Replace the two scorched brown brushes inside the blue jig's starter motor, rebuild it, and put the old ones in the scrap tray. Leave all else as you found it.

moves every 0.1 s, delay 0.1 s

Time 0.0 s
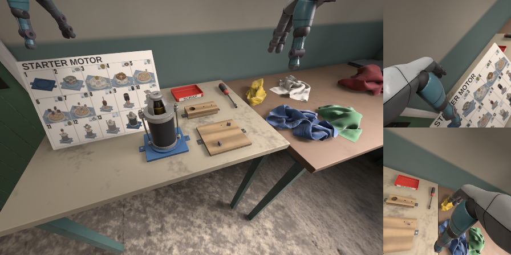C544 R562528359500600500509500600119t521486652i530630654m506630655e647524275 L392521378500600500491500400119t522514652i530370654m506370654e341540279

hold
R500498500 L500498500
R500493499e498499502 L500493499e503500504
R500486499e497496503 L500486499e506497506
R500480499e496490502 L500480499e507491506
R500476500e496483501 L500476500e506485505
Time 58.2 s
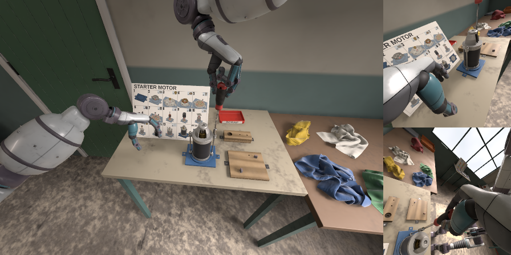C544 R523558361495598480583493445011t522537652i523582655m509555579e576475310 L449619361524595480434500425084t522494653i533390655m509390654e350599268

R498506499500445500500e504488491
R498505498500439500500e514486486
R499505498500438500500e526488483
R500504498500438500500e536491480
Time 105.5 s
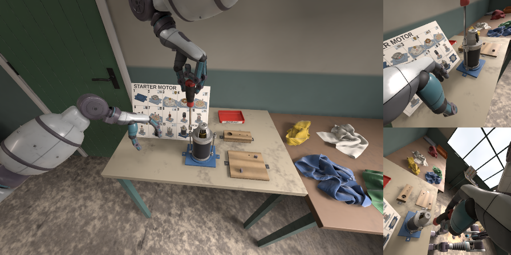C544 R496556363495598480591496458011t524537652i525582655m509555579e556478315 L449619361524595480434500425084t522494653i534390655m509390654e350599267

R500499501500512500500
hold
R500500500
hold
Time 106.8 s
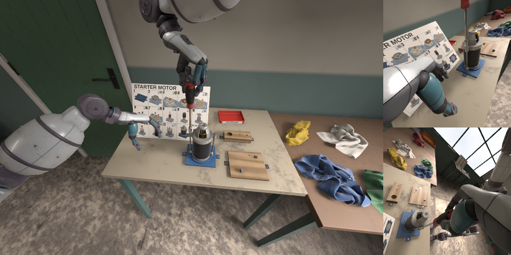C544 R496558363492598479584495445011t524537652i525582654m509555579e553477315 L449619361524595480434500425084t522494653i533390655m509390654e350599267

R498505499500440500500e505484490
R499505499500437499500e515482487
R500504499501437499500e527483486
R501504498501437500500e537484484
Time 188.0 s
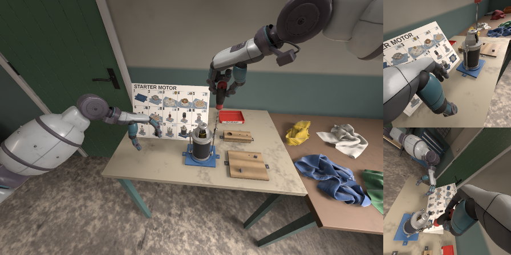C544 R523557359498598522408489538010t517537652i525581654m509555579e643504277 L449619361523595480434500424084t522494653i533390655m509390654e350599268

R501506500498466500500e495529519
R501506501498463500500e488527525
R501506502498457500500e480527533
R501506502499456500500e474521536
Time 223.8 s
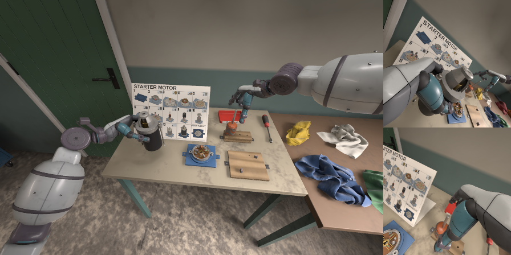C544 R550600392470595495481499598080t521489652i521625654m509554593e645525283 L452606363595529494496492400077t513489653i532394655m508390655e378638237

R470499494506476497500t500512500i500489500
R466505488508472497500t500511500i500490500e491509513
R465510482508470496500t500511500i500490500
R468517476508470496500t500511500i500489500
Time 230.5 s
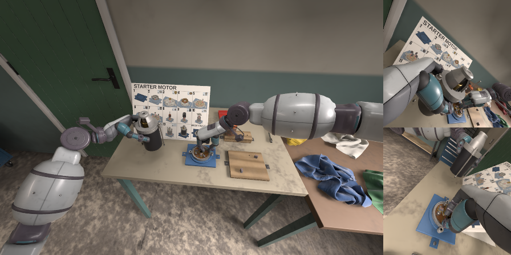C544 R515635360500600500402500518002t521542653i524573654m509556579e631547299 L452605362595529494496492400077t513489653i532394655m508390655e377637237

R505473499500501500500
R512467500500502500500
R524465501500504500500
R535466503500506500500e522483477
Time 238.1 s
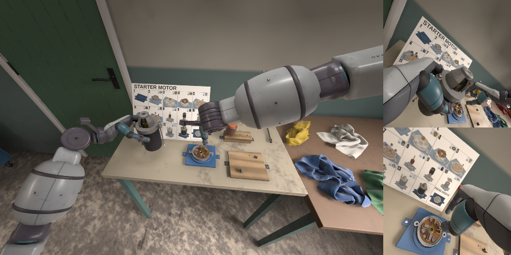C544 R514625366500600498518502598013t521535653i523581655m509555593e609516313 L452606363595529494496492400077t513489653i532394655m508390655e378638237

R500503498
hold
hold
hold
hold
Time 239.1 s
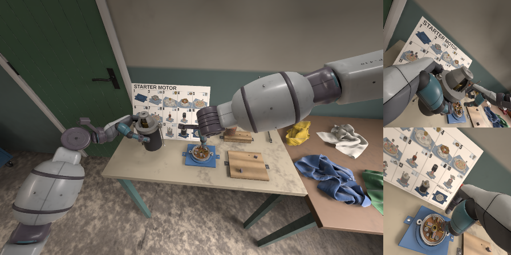C544 R512629366500600499518501598013t521535653i523581655m509555593e606519315 L452606363595530494496492400077t513489653i532394655m508390655e377638237

R492515499e490509507
R495513500e493510505
R498512499e497509503
R500511498e499508502
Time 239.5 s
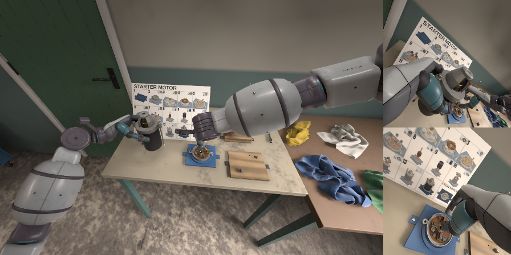C544 R510636366500600498518501598013t521535653i523581655m509555593e603523318 L452606363595529494496492400077t513489653i532394655m508390655e378638237

R501506499e500505501
R500504499e500503501
R500501499e501501500
hold
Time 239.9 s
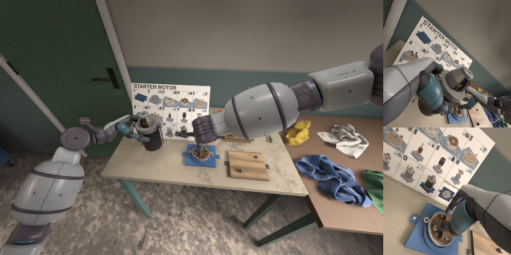C544 R510637366500600499518501598013t521535653i523581655m509555593e603524318 L452605362595529494496492400077t513489653i532394655m508390655e378637237

hold
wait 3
R500501499
Ri499500499
hold
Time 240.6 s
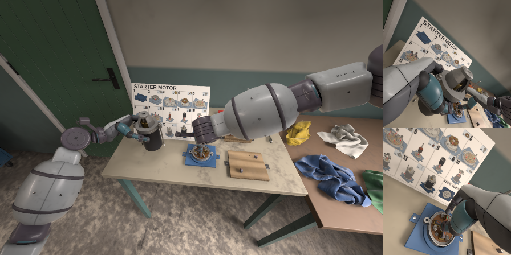C544 R510638366500600499518501598013t521535653i523581654m509555593e603525318 L452606363595529494496492400077t513489653i532394655m508390655e378638237

hold
R501501499
R501501499501500500500
R501499497507500499500t500500501
R500498496513500498500e495504503
R500499496511500498500t500505500i500497500
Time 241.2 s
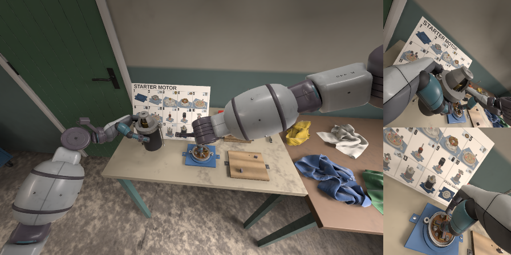C544 R510637366500600502518498598013t521534653i523581654m509555593e603525318 L452606363595529494496492400077t513489653i532394655m508390655e378638237

Rt500506500i500497501
Rt500506500
Rt500506499i500496500
Rt500507499i501494500
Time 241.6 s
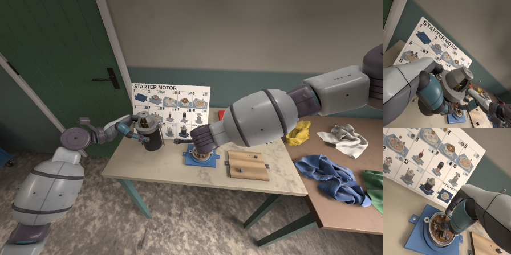C544 R510637365502599510518489598009t521537654i523579655m509555593e602526319 L452605363595529494496492400077t513489653i532394655m508390655e378638237

Rt500507499i501494500
Ri501494500
Rt500501499i500498499
Rt501505498i501495498m500500499
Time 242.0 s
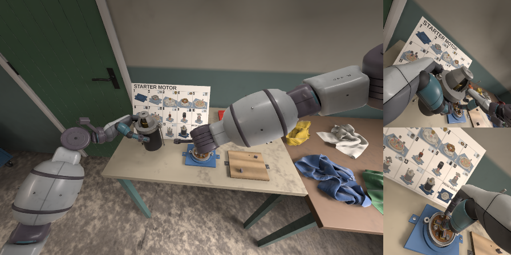C544 R510637365502599511518489598003t521540654i524573656m509555593e602526319 L452606363595529494496492400077t513489653i532394655m508390655e378638237

Rt501507498i501494498m500499496
hold
Rm500500496
Rm500500496
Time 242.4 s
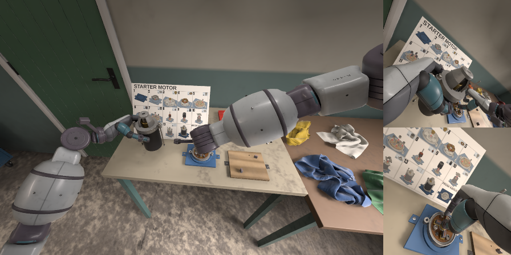C544 R510637365502599511518489598003t521540653i524572655m509554590e602526319 L452606363595529494496492400077t513489653i532394655m508390655e378638237

Rm500500496
hold
hold
R501499501
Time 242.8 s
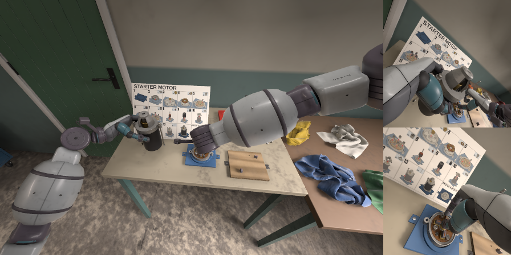C544 R510637365502599511518489598003t521540653i524572655m509554585e602526319 L452605363595529494496492400077t513489653i532394655m508390655e378638237

R501496501
R500489500501500500500
R501480499t501507498i501493498m500501498
R505470499501499500500t500509498i501492497m500501497e509478492
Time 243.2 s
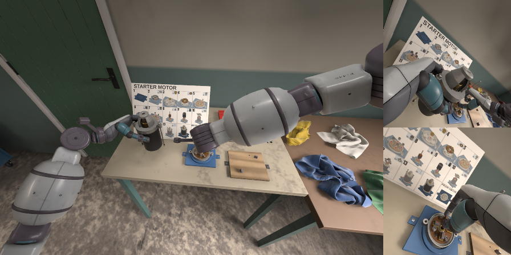C544 R510634366502599511518489598002t521541653i524572655m509554585e602525318 L452606362595529494496492400077t513489653i532394655m508390655e378637237

R512464499500497500500t501509498i502491497m500500497e517472486
R524460501499494499500t501509498m500500497e529469477
R536462501499492499500e542471467 Le498499501
R545462502499490500500i501491497m500501497
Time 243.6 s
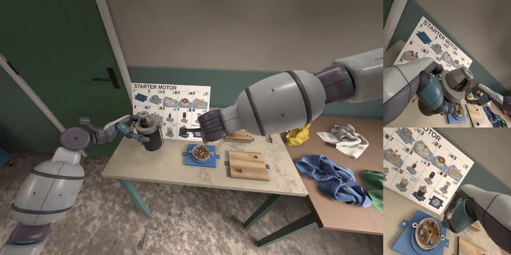C544 R519618366502599511511489599001t521541653i525572655m509555581e614512309 L452606362595529494496492400077t513489653i532394655m508390655e378638237

R548465502498488500500e560491451
R550466503498488500500
R551466503498488500500
R550467504498487500500e547500446
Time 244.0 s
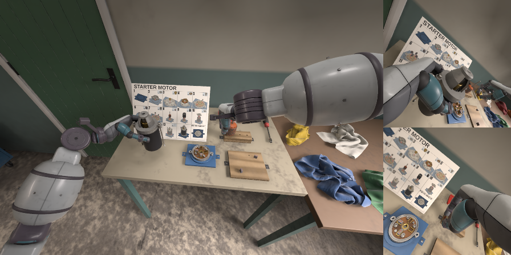C544 R535606368501600510496490599002t521541653i525572655m509556579e631510294 L452606363595529494496492400077t513489653i532394655m508390655e377638237

R550468506499486500500e541505448
R550472511499485500500e533509455
R548476518498484499500e525509465
R543485527497482499500
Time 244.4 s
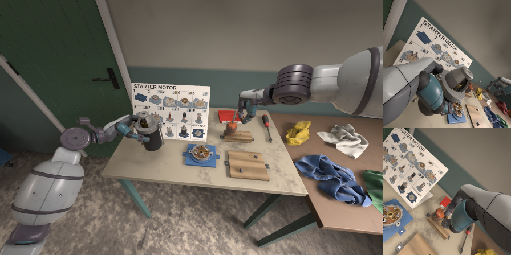C544 R558593373500600508473492596002t521541653i525572655m509556579e650511270 L452605363595529494496492400077t513489653i532394655m508390655e377638237

R535495536497481499500
R524507544498481499500
R513516548499482499500
R503525549499483499500e478518540
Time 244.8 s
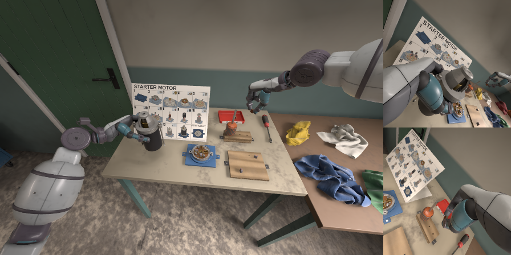C544 R568593387499600505452496587002t521541653i525572655m509556579e650513272 L452606363595530494496492400077t513489653i532394655m508390655e378638237

R497529548499485499500
R492531548499487500500
R490532547500487500500
R489534546500487499500e464537542
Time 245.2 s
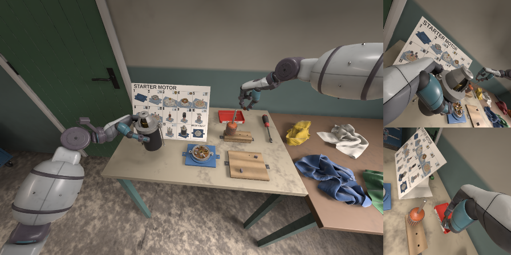C544 R566606410499600502433498574002t521541653i525572655m509556579e636527293 L452606363595530494496492400077t513489653i532394655m508390655e377637237

R489534545500488499500e458535543
R488534544500488499500
R489536540500489499500
R492540530500491499500
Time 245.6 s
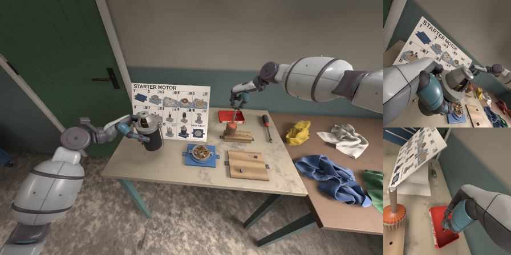C544 R562621429499600500421499562002t521541653i525572655m509556579e618543310 L452606362595530494496492400077t513489653i532394655m508390655e377637237

R495542521500495499500
R498539510501497499500e474526512
R499533503501499499500
R500520500
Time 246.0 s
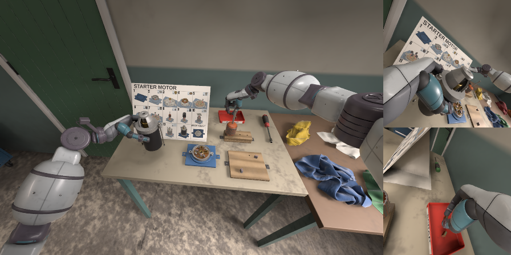C544 R561637435499600500418499558002t521541653i525572655m509556579e606555316 L452606363595530494496492400077t513489653i532394655m508390655e378637237

R499512498
R500503499
hold
Rt503509497
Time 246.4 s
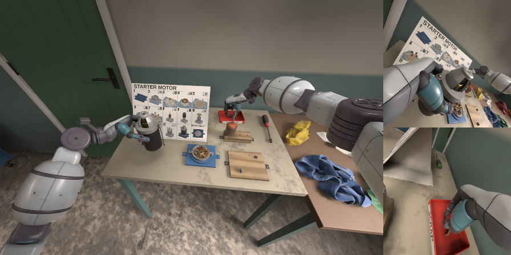C544 R560641435500600500418500558002t521541653i525572655m509556579e604558317 L452606363595529494496492400077t513489653i532394655m508390655e378638237

hold
hold
Rt500505499i500495499
Rt499500500i500499500
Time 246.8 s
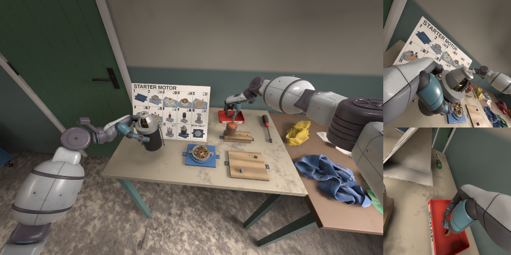C544 R560641435500600500418500558002t522541653i525572655m509556579e605557317 L452606363595529494496492400077t513489653i532394655m508390655e378638237

Rt499499500i500501500
hold
Rt500499500i500501499
Rt500499500i500501500
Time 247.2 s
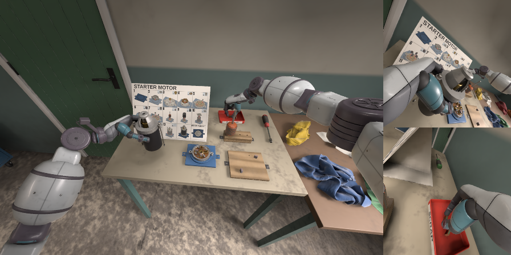C544 R560641435500600500418500558005t521540653i524574655m509556579e605557317 L452606363595529494496492400077t513489653i532394655m508390655e378638237

Rt500495500i500505500m500500501
Rt500493500i499508500m500501504
Rt500495500m500500507
Rt500498500i499504500m500500507
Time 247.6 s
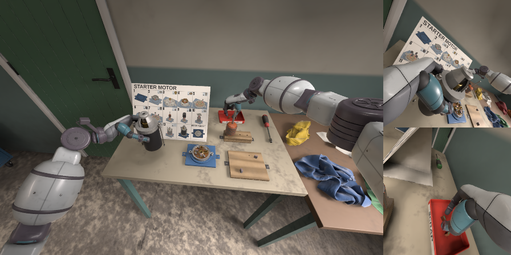C544 R560641435500600500418500558013t521534653i524580655m509556581e605557317 L452606363595529494496492400077t513489653i532394655m508390655e378638237

Rm500500507
Rm500500503
R501496499m499500503
R501490498m499500502
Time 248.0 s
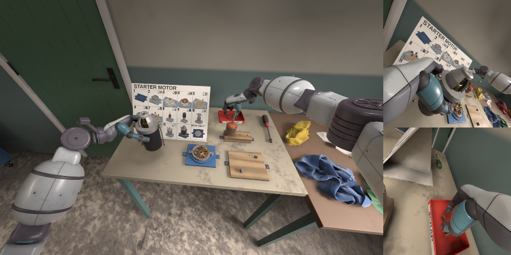C544 R560641435500600500418500558015t521533653i523582655m509556589e605557317 L452606363595529494496492400077t513489653i532394655m508390655e378638237

R501479496m500500502
R503467492m500500502
R506463484t500502500i499499500m500499502e527474488
R512467472500499500500t500505499i500495499m500499500e537473480
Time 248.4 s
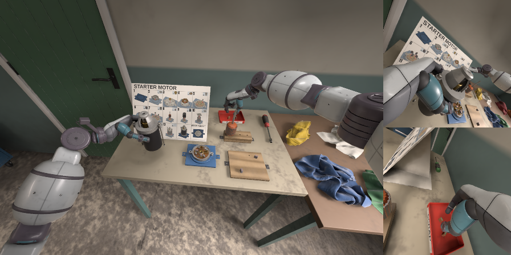C544 R561632433500600501418500558015t521534653i523582655m508555591e609553315 L452606363595529494496492400077t513489653i532394655m508390655e378638237

R516479460t500501500i500499500m500499501e545478471
R521489453500498501500e548485464
R523498447e547491461
R523499446500498501500m500500501e544492460
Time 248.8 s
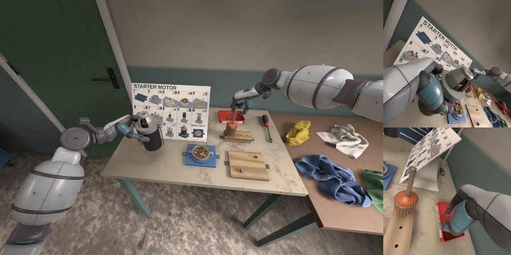C544 R568624417501600501417500556011t521536653i523581655m508554592e626543304 L452606362595529494496492400077t513489653i532394655m508390655e378638237

R521501445499498501500e541493457
R521502445499497501500e537497458
R520501445e535498456
R519502444499498501500e532498456
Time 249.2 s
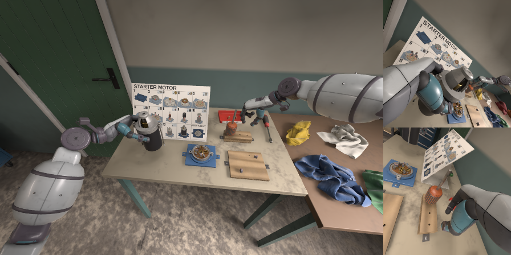C544 R577624393500600502416499554012t521535653i523581655m509554593e646540282 L452606363595529494496492400077t513489653i532394655m508390655e378638237

R515503443499498501500e529498456
R510501443500498501500e526497456
R504502445499498501500e522498459
R498504449499498501500e517499465
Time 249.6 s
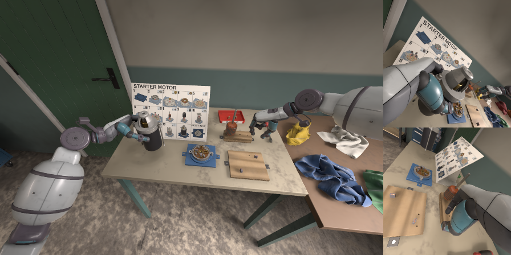C544 R581625370499600502414498552012t521535653i523581655m509554593e657539264 L452605362595529494496492400077t513489653i532394655m508390655e377637237

R494506458
R493508471
R496509484
R498507493
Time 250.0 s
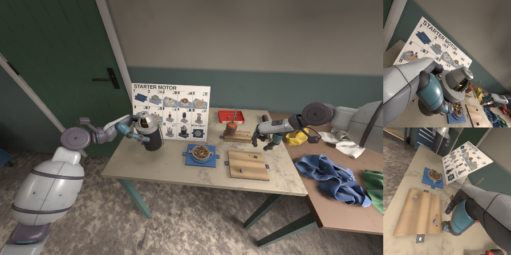C544 R579628359499600502414498551012t521535653i523581655m509554593e661539257 L452606363595529494496492400077t513489653i532394655m508390655e377638237

R500504497
hold
hold
hold
hold
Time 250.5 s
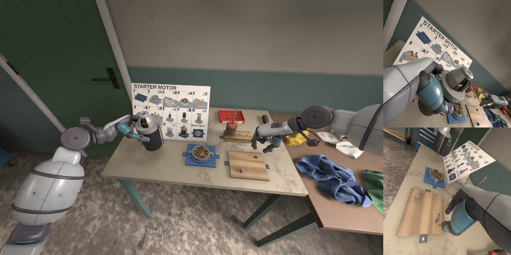C544 R579630357499600501414498551012t521535653i523581655m509554593e661540256 L452606363595529494496492400077t513489653i532394655m508390655e377637237

hold
R499503498
R498507496500501500500
R497513494500503500500
R497516493
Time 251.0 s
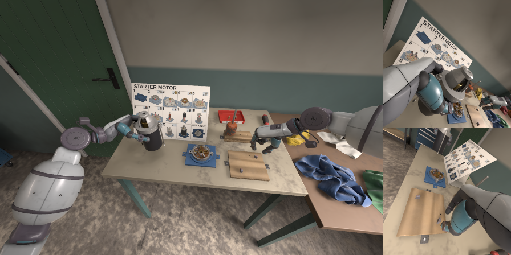C544 R578632357499600501414498552012t521535653i523581655m509554593e661541256 L452606363595529494496492400077t513489653i532394655m508390655e377637237

R498517494501502500500
R499515496e499502502
R500512498500501500500
R500510499
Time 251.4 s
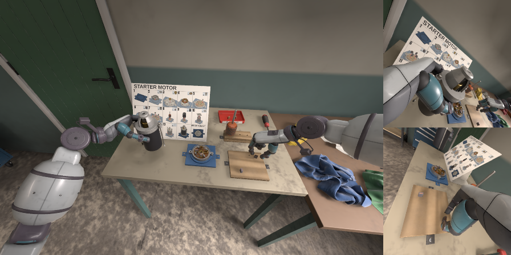C544 R577639355499600501416498554012t521535653i523581655m509554593e660542257 L452606363595529494496492400077t513489653i532394655m508390655e377638237

R500508499
R501505499
hold
hold
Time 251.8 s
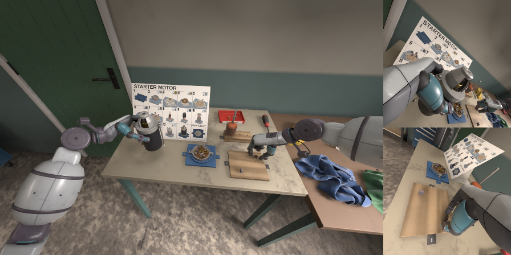C544 R577642355499600501416498554012t521535653i523581655m509554593e660543258 L452606363595529494496492400077t513489653i532394655m508390655e378638237

hold
R500500499
R500501499
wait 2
R500498499i499501500
R500495499t501501500i500499500
R500495500t500505500i500496500
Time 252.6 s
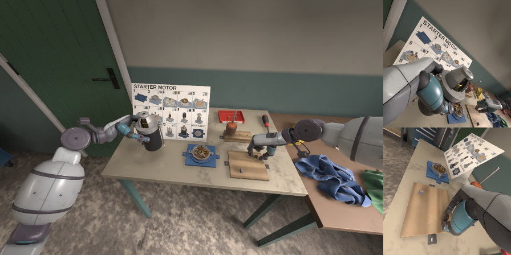C544 R577642355499600501416498554012t521535653i523581655m509554593e660543258 L452606363595529494496492400077t513489653i532394655m508390655e378638237

hold
Rt500504500i501496500
Rt500504500i501496500
Rt500504500i500496500
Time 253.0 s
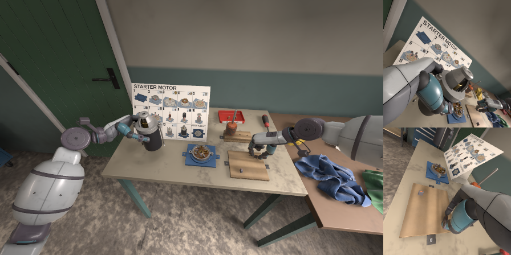C544 R577641356499600501416498554005t521540653i524576655m509554593e660543257 L452606363595529494496492400077t513489653i532394655m508390655e378638237

Rt500504500i500496500
Rt500501500i500498500
Rt501506498i501494498m500500498
Rt501511496i502489496m500499496
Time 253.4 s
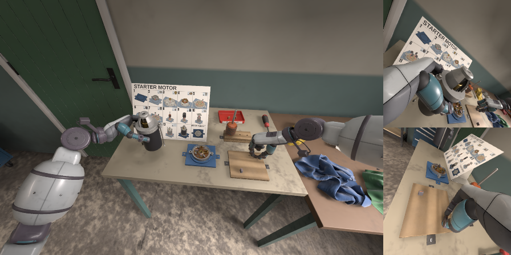C544 R577641356499600501416498554002t521542653i524574655m509554593e660543258 L452606363595529494496492400077t513489653i532394655m508390655e378638237

Rt501513495i502487495
Rt501513496i502487496m500500496
Rm500500496
Rm500500496
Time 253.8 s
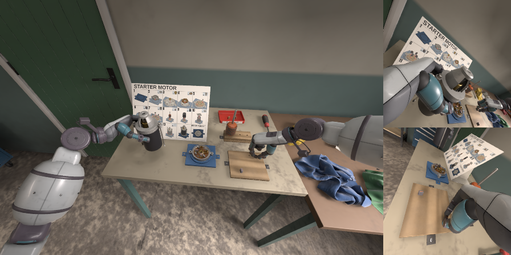C544 R577641356499600501416498554000t521543652i524573654m509554588e660543257 L452606363595529494496492400077t513489653i532394655m508390655e378638237

Rm500500496
R500498499
R500495499m500500496
R500491499
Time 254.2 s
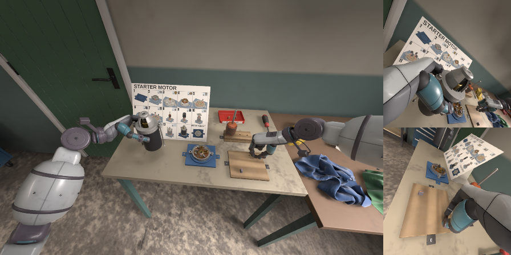C544 R577641356499600501416498554000t521543653i524573655m509554584e660543257 L452606363595529494496492400077t513489653i532394655m508390655e378638237

R499481499m500500497
R496471499m500501498e502489496
R485466500500497500500e499488503
R472470500500495500500m500502498e494488514
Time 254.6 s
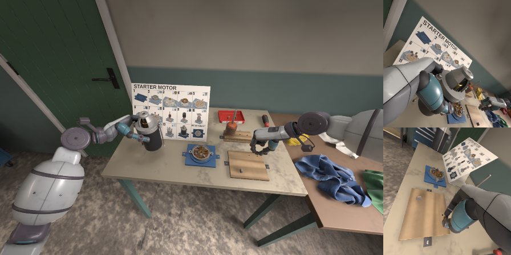C544 R575630356499600501415498553000t521543653i524573655m509555580e661540257 L452606363595529494496492400077t513489653i532394655m508390655e377638237

R458479503500492500500e488491527
R449489503500491500500e484495534
R443495504500490500500e479497541
R442498503500489500500e475498544
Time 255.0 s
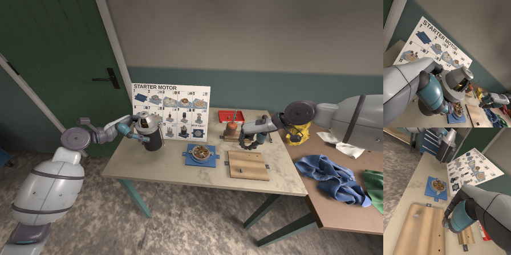C544 R558625357499600501410498544001t521543653i524573655m509556579e657537265 L452606363595529494496492400077t513489653i532394655m508390655e378638237

R441500503500489500500e473500544
R441499503500490501500e471501542
R442499503500490501500e469501541
R444501502500490501500e466502540
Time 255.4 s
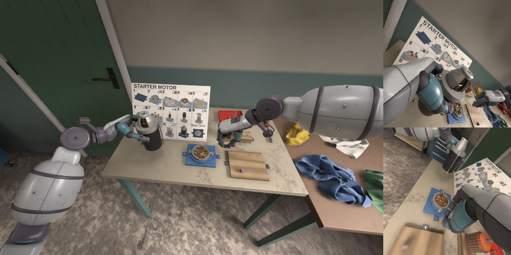C544 R531624359499600500404499528001t521543653i524573655m509556579e642536287 L452605363595530494496492400077t513489653i532394655m508390655e377637237

R451506502501491500500
R461509502501493500500
R477516499500496501500
R490516499500498501500
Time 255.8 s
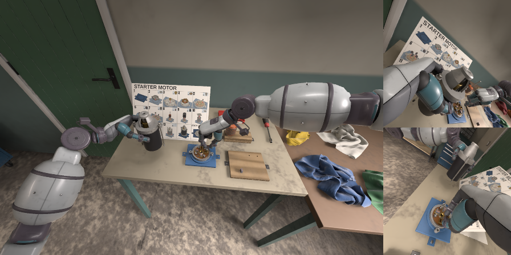C544 R515629359499600500402499518001t521543653i524573655m509556578e632540299 L452606363595529494496492400077t513489653i532394655m508390655e378638237

R498511499
R500506499e499501501
hold
R500499499501500500500
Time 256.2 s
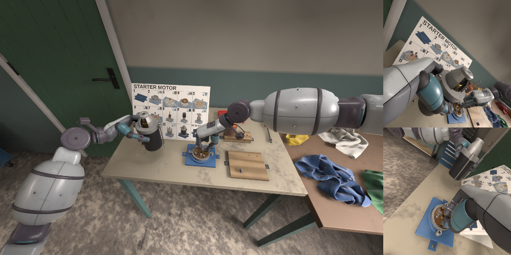C544 R514633360498600500402498518001t521543653i524573655m509556578e630542300 L452606363595530494496492400077t513489653i532394655m508390655e377638237

hold
hold
hold
hold
hold
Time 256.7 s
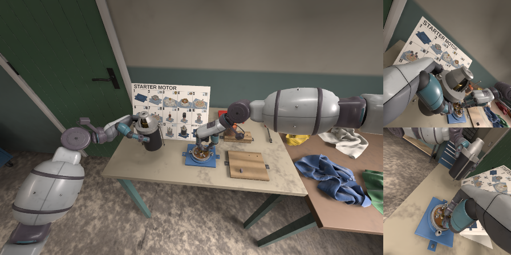C544 R514633360499600501402498518001t521543653i524573655m509556578e630541300 L452606363595529494496492400077t513489653i532394655m508390655e378638237

R501500499
R502501499
R503501499
R503501499500501500500
R502501499
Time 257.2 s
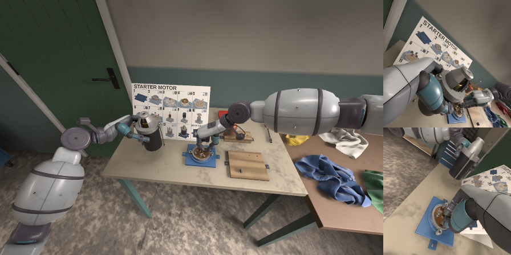C544 R515633360499600501402498518001t521543653i524573655m509556578e631542300 L452606363595529494496492400077t513489653i532394655m508390655e378638237

R501501499
hold
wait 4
R500500499
R500501499
